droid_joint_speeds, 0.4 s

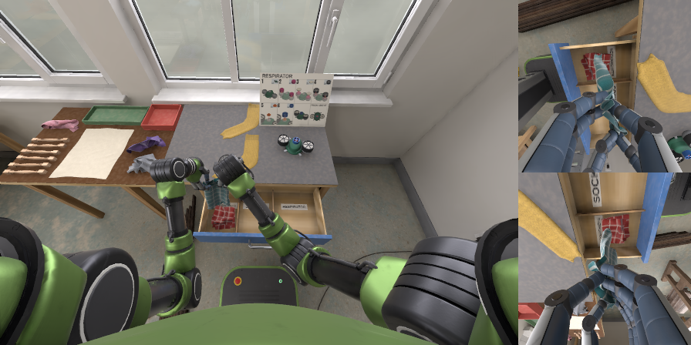R joints -44 15 107 -18 -80 -134, 482 152 939, 5 29 -96, -100 0 -5, 0, tips 0 -8 144, 12 3 146, -12 3 147. L joints 8 -2 129 19 -87 169, 472 220 929, 1 -15 -99, 98 -20 4, 0, tips 0 9 146, 12 -3 146, -12 -3 147. Torso joints 609. Base. Head 0 57. Camera 102 1 1601, 54 0 -84, 0 -100 0

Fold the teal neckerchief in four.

[0.11, 0.03, -0.18, 0.10, 0.21, -0.08, 1.00, 0.000, 0.000, 0.000, 0.000, 0.000, 0.000, 0.000, 0.000, 0.000, -0.05, 0.05, -0.19, -0.06, 0.16, 0.00, 1.00, 0.000, 0.000, 0.000, 0.000, 0.000, 0.000, 0.000, 0.000, 0.000, 0.000, 0.000, 0.000, 0.000, 0.00, 0.00]
